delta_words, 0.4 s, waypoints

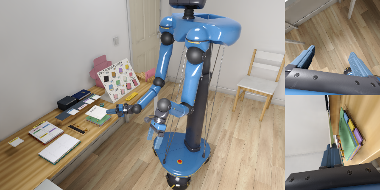R -298 847 1192, -100 9 0, 9 99 9, 2. L 30 778 787, -30 89 -35, -37 23 90, 94. Base. Camera 919, -2 51 86, 100 4 0

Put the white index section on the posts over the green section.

R right 1 up 1 away 1 tipaway 0 close 2 L right 1 up 1 away 1 tipaway 0 B515507500
